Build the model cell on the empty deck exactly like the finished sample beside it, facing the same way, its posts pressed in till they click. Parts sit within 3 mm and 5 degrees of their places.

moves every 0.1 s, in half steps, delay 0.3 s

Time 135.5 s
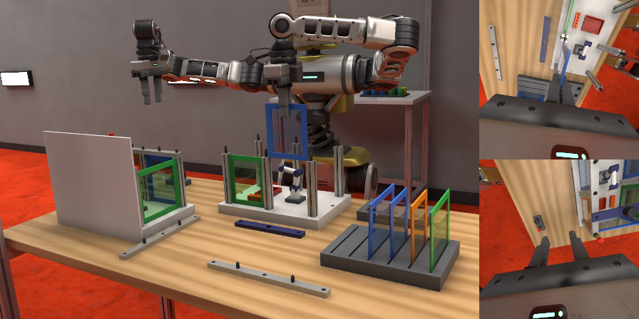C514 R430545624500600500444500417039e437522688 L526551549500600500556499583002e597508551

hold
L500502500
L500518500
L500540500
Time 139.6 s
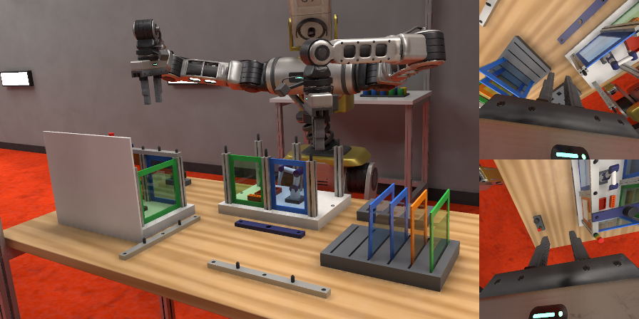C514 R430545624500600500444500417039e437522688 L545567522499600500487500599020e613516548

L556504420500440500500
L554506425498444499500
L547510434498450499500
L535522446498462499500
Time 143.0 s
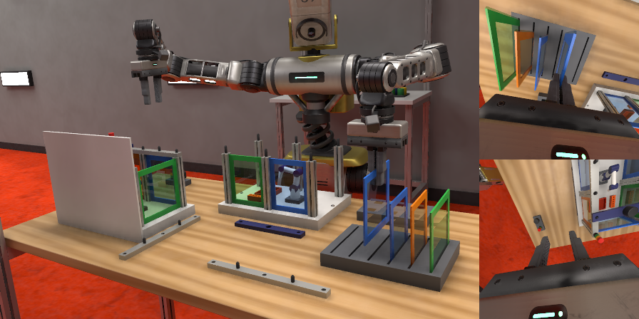C514 R430545624500600500444500417039e437522688 L565576494500600500417500556002e614521547

L445430583
L445430583
L445430583
L443432582e470454515
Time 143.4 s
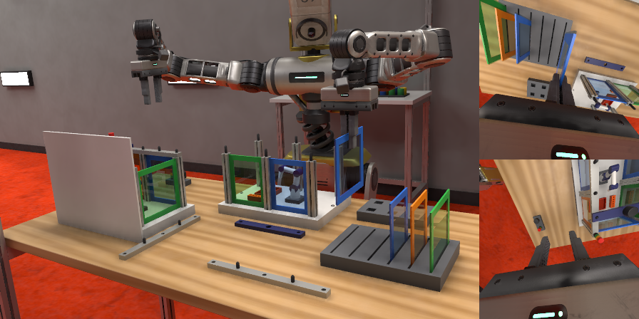C514 R430545624500600500444500417039e437522688 L553559512500600500417500556002e615513549

L442440586e463456515
L440448592
R500500500 L437462595
L434474596
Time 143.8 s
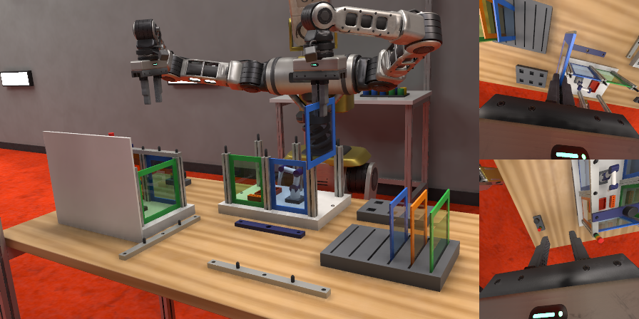C514 R430545624500600500444500417039e437522688 L541545530500600500417500556002e608503552

L434484598
L433490600
L432492602
L433490600
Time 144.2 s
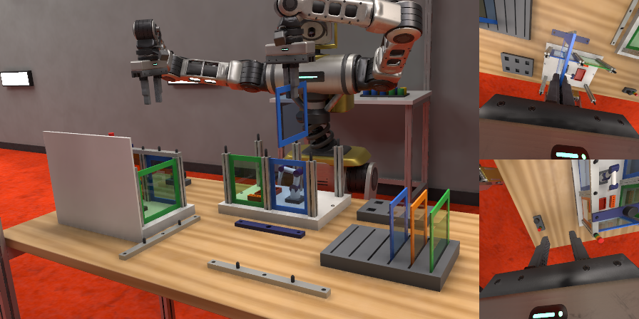C514 R430545624500600500444500417039e437522688 L526538551500600500417500556002e597498556

L433490600
L434492598e429478548
L438496591
L446502581
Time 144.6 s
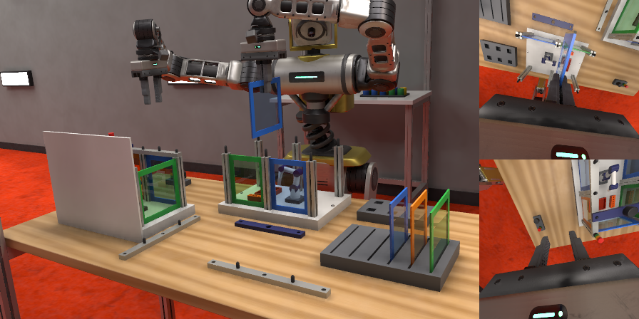C514 R430545624500600500444500417039e437522688 L511536574500600500417500556002e581493563

L458514564
L473526542
L487536521
L496540505
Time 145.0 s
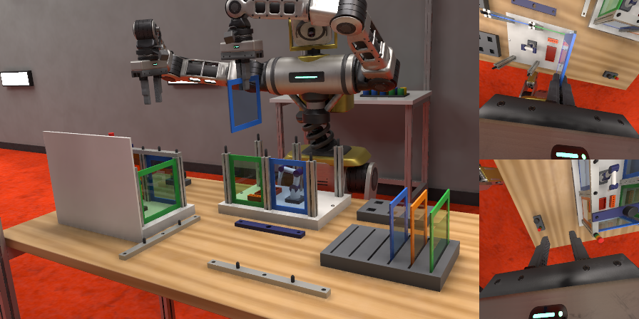C514 R430545624500600500444500417039e437522688 L499537592500600500417500556002e568491572

L500526500
hold
hold
hold
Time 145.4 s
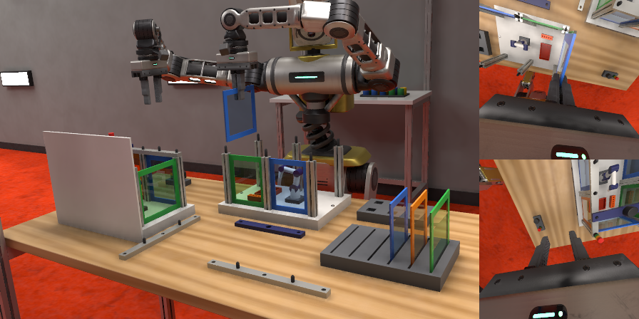C514 R430545624500600500444500417039e437522688 L497544594500600500417500556002e566494572

L501502498
L501506498
L501508498500498500500
L501510498
L500512500
L500512500
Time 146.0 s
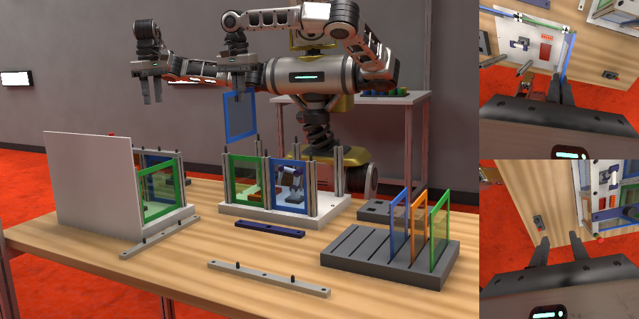C514 R430545624500600500444500417039e437522688 L497545594500600500417500555002e566494572

L500510500
L500510500
L500510500
L500510500
